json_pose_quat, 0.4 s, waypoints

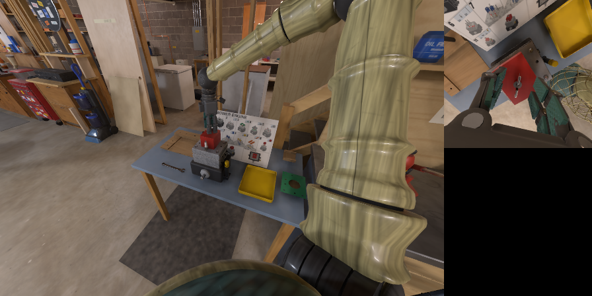R 713 -349 299, 0 1 -100, -97 24 0, 54. Base. Head -32 38. Camera 124 -48 681, 67 -42 -62, -53 -85 0
{"arm": {"position": [0.713, -0.349, 0.299], "rotation": [0.001, -0.615, 0.789, 0.003], "gripper": 0.054}, "base": [0.000, 0.000, 0.000], "head": [-0.560, 0.663]}

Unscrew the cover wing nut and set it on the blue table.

{"arm": {"position": [0.713, -0.347, 0.300], "rotation": [0.003, -0.180, 0.984, 0.003]}, "head": [-0.557, 0.662]}
